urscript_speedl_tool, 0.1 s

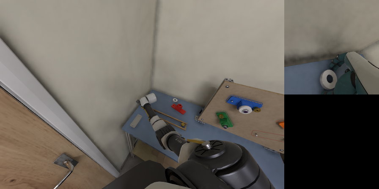R 29 708 618, 0 100 0, -26 0 97, 62, tips 15 8 124, 23 85 125, 6 86 126, -10 40 66, -21 39 59. Base. Head -30 42. Camera 1544, 0 67 74, 100 0 0

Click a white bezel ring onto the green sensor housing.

speedl(in_tool([0.000, 0.000, 0.000, 0.00, 0.00, 0.00]), a=5)
rq_move(120)
set_thumb([0.000, 0.000, 0.000])
set_index([0.000, 0.000, 0.000])
set_middle([0.000, 0.000, 0.000])
set_ring([0.000, 0.000, 0.000])
set_little([0.000, 0.000, 0.000])
set_base([0.000, 0.000, 0.00])
set_head([0.00, 0.00])
